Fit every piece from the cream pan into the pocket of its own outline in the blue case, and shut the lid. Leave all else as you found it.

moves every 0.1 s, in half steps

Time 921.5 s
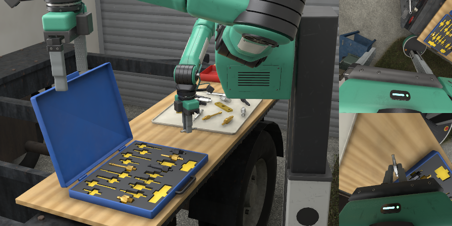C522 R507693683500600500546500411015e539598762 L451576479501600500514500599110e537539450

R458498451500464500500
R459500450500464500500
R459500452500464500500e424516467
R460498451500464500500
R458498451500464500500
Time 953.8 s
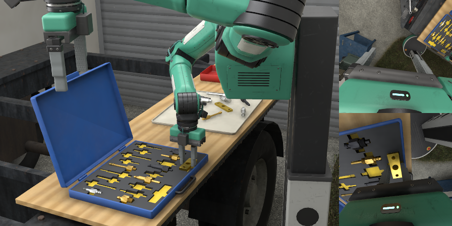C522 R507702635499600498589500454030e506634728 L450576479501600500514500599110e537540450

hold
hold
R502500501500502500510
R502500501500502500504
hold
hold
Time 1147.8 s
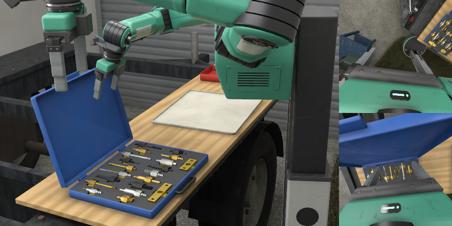C522 R439644660473595514546500589092e490598736 L450576479501600500514500599110e537540450

R435416482507500514500
R443426485506500513500
R448434488505500510500
R458446492505500510500
R467456493503500509500
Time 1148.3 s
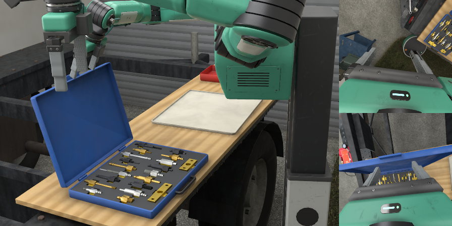C522 R421622655461590520546500589092e480587727 L450576479501600500514500599110e537540450

R477468495503500507500
R487478499
R494488501501500503500
hold
hold
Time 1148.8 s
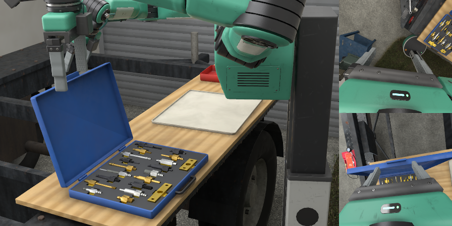C522 R417617654458588522546500589092e478584725 L450576479501600500514500599110e537540450

hold
hold
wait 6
R495514511
R487528516
R485532516
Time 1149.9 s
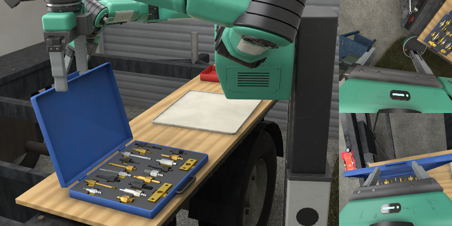C522 R415621655458588522546500589092e479586726 L451576479501600500514500599110e537540450

R484530514
R491524511
R497516505
R499508502
hold
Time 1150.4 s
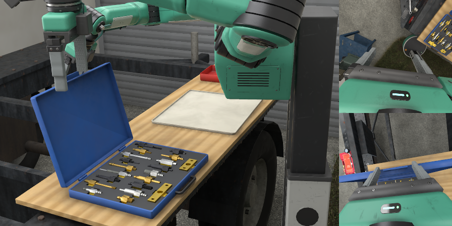C522 R412627657458588522546500589092e480588726 L450576479501600500514500599110e537540450

hold
R502498504500500500460
R502498504500500500460
R503496502500500500460
R505496503500500500490
R505496503500500500490
R505496503500500500490
hold
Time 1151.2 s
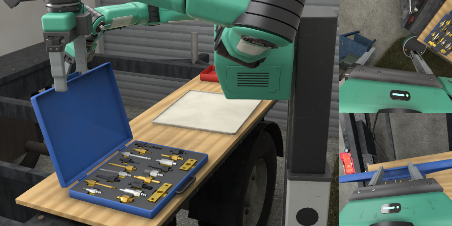C522 R412627657458588521546500589070e480588726 L450576479501600500514500599110e537540450

hold
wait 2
R514494497
R525490490
R540486483498500496500
R550486478497500493500
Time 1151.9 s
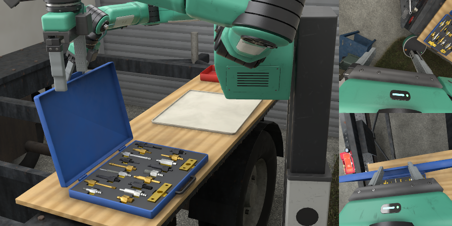C522 R415626655458588522546500589070e480588726 L450576479501600500514500599110e537540450

R561486472497500493500
R571486467497500493500e493484496
R583490461495500492500e488452492
R592496457495500492500e485446486
R597502453495500492500e485454483
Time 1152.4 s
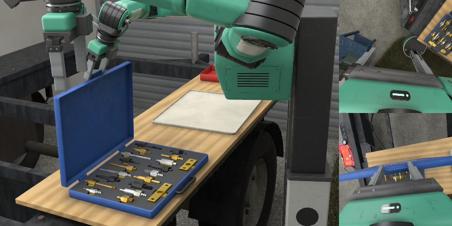C522 R435623645462591519546500589070e477580724 L450576479501600500514500599110e537540450

R599510454497500491500e480454475
R599518454497500491500e478464467
R598526456497500491500
R592532457497500491500e473504457
R592540457497500491500e472500448
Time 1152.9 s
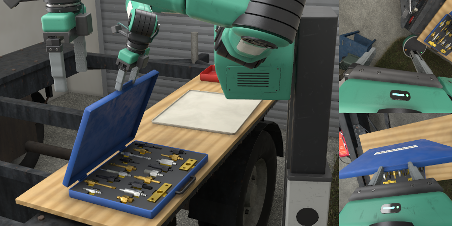C522 R461630631468593516546500589070e471574715 L450576479501600500514500599110e537540450

R588548459495500492500e474516445
R587554461497500491500
R583562463495500490500
R577566466497500491500
R574574470497500491500
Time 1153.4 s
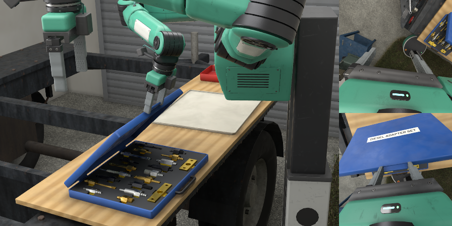C522 R481644621474596513546500589070e465584699 L450576478501600500514500599110e537540450

R569580471495500490500
R561586475495500490500
R555590478495500490500
R547588483495500490500
R539588487495500490500
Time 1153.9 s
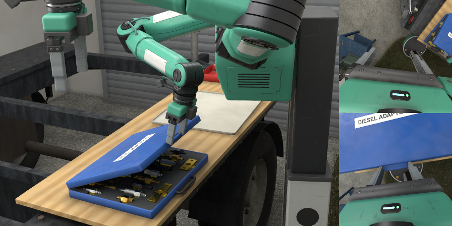C522 R497667612479597511546500589070e466604687 L451576478501600500514500599110e537540450

R533582490495500492500
R526576493497500493500
R519570496499500494500e527554503
R516562498499500494500e530554510
R512556500499500494500
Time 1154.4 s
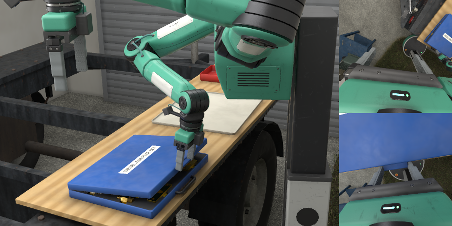C522 R503688609484598508546500589070e472619686 L450576479501600500514500599110e537540450

R511548502
R508538503498500496500
R508534503
R507528504
R505520503
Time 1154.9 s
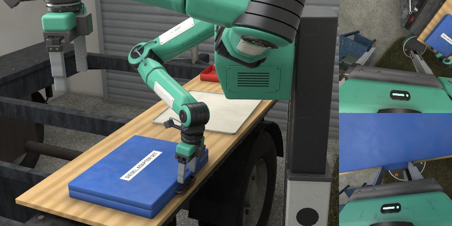C522 R504699608486599507546501589070e474624686 L450576479501600500514500599110e537540450

R505518503
hold
hold
R505524503
R505526503
hold
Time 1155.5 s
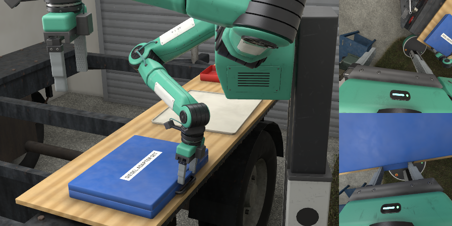C522 R504700608486599506546501589070e475624686 L451576479501600500514500599110e537540450

hold
R505510503
R505502503500500496514
R505500503
hold
hold
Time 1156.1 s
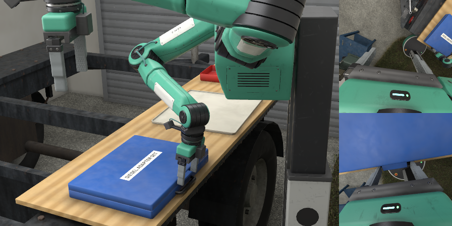C522 R505700608488599506546500589084e475624687 L451576479501600500514500599110e537540450

R499496502500500500526
R499484502
R500470500
R501454503
R501440506
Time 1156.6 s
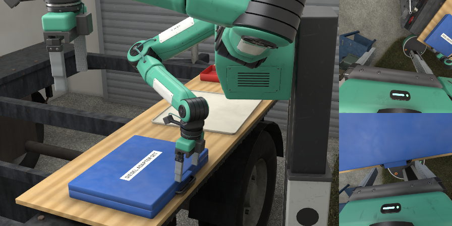C522 R505695608488599506546500589110e473621687 L450576479501600500514500599110e537540450

R501428517
R499422531
R499426538
R499436538
R501446532
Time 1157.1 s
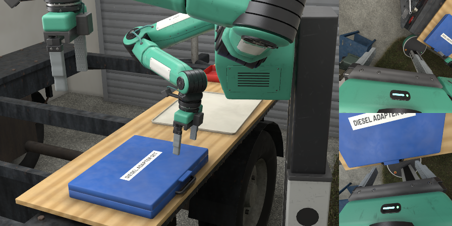C522 R504674616488599506546500589110e470610695 L450576479501600500514500599110e537540450

R501456524
R501468517
R500478514
R502490508
hold
